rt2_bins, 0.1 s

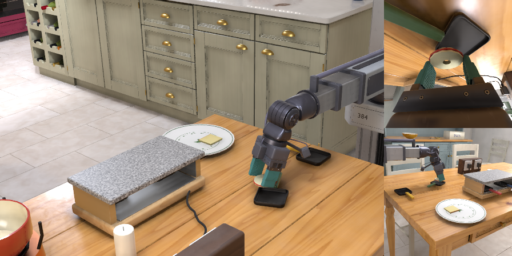R 664 -71 817, 31 -14 -94, 40 92 -1, 59. Base. Camera 1756 731 1568, -66 -64 -41, -68 73 -4

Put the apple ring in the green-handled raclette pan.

0 130 134 128 128 128 131 110 128 128 128
